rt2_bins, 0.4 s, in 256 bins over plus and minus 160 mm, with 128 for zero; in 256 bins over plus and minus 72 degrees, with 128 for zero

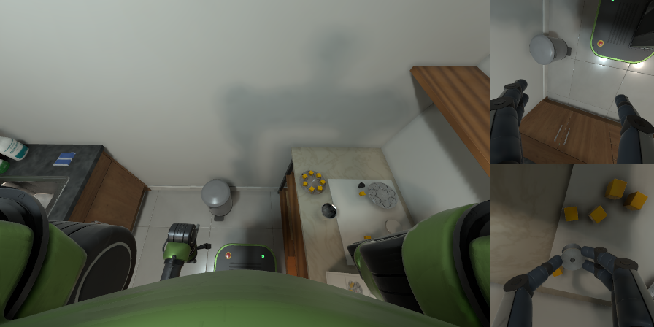R 145 -725 900, 2 1 -100, 92 40 2, 26, tips 0 -23 145, 12 21 146, -12 21 146. L 172 230 923, 28 9 -96, -96 -6 -28, 126, tips 0 75 145, 12 -74 147, -12 -74 147. Base. Camera 96 -1 1791, 50 1 -87, 3 -100 0

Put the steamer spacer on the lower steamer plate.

0 191 183 139 128 127 160 232 128 130 127 128 126 127 128 126 127 128 128 128 128 128 128 0 128 128 128 128 128 128 128 128 128 128 128 128
